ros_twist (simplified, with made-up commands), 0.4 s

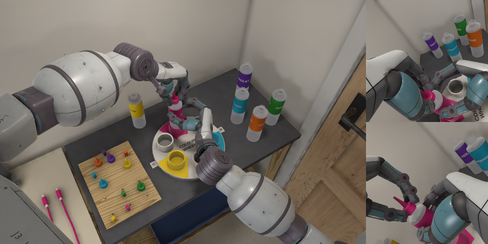R 770 124 936, 73 66 -20, 67 -74 -1, 40, tips 22 28 153, 33 88 154, 9 88 154. L 779 135 993, -1 0 -100, -60 80 0, 17, tips 22 -39 153, 34 -77 154, 9 -76 153. Base. Camera 129 215 1757, 58 -10 -81, -18 -98 -1

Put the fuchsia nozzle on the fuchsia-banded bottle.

right_twist: {linear: {x: 0.000, y: 0.000, z: 0.000}, angular: {x: 0.00, y: 0.00, z: 0.00}}
right_gripper: {position: 0.025}
right_thumb: {thumb_x: 0.000, thumb_y: 0.002, thumb_z: 0.000}
right_index: {index_x: 0.000, index_y: 0.000, index_z: 0.000}
right_middle: {middle_x: 0.000, middle_y: 0.000, middle_z: 0.000}
left_twist: {linear: {x: 0.002, y: 0.000, z: -0.002}, angular: {x: 0.00, y: 0.01, z: -1.25}}
left_gripper: {position: 0.002}
left_thumb: {thumb_x: -0.002, thumb_y: 0.002, thumb_z: 0.002}
left_index: {index_x: 0.000, index_y: 0.000, index_z: 0.000}
left_middle: {middle_x: 0.000, middle_y: 0.000, middle_z: 0.000}
cmd_vel: {linear: {x: 0.000, y: 0.000}, angular: {z: 0.000}}
